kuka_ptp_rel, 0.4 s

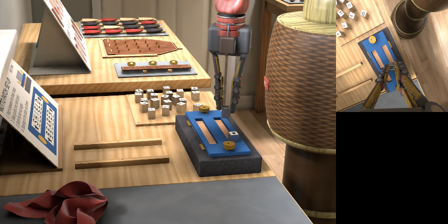R joints -46 13 39 102 -1 26 -29, 360 337 112, 0 -2 -100, -97 25 0, 18. Torso joints 261. Camera 527 1555 555, -2 -93 -36, -100 2 1

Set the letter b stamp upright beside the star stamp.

PTP_REL {A1 -2.77, A2 4.17, A3 0.34, A4 -3.66, A5 -0.14, A6 -0.86, A7 -16.87}
GRIP(12.6)
